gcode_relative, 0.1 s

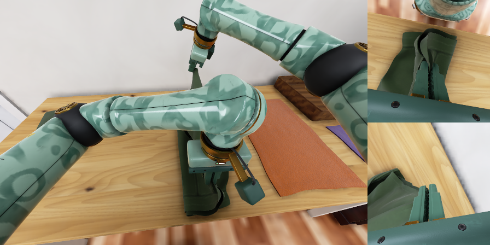R 725 -91 1012, 47 18 -86, 87 -28 41, 4. L 329 -85 910, -8 0 -100, 4 100 -1, 4. Base. Head -6 46. Camera 209 -8 1235, 69 -7 -72, -10 -100 0

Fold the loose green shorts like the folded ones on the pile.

T1 G91 G1 X0.2 Y-5.5 Z-4.3 A-0.6 B0.6 C-0.1 S0.0
T2 G91 G1 X0.5 Y-2.7 Z-3.9 A0.0 B-0.4 C-3.6 S0.0
